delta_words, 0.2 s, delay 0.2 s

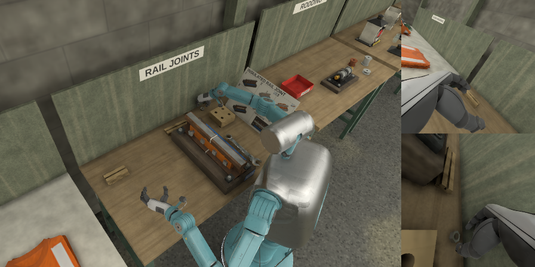R 118 1286 1429, 2 94 34, -100 0 5, 23, tips 15 20 124, 15 74 125, 6 43 74. L -111 1147 692, -17 26 95, 99 0 17, 71, tips 15 -4 125, 23 -89 125, 7 -90 126. Base. Camera 1329, 6 74 67, 100 -8 0

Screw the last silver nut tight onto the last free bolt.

R down 24 away 1 cw 3 open 1t500500500i499500500m500500499 L right 0 open 1t500500500m500500500 B500500500
